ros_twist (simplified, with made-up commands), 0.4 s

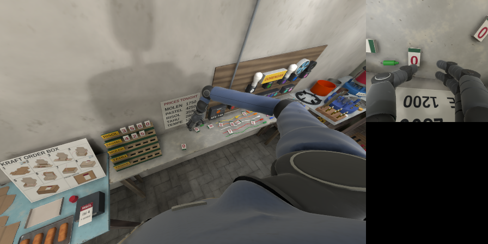R 712 -354 63, 10 14 -99, -18 98 12, 43, tips 0 -33 176, 15 32 178, -15 32 178. Base. Head -21 49. Camera 130 -36 884, 61 -23 -76, -36 -93 0

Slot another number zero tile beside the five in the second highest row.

twist: {linear: {x: 0.006, y: -0.060, z: -0.038}, angular: {x: -0.21, y: 0.10, z: -0.07}}
gripper: {position: 0.042}
thumb: {thumb_x: 0.000, thumb_y: 0.000, thumb_z: 0.000}
index: {index_x: 0.000, index_y: 0.000, index_z: 0.000}
middle: {middle_x: 0.000, middle_y: 0.000, middle_z: 0.000}
cmd_vel: {linear: {x: 0.000, y: 0.000}, angular: {z: 0.000}}
head: {pan: 0.00, tilt: 0.00}
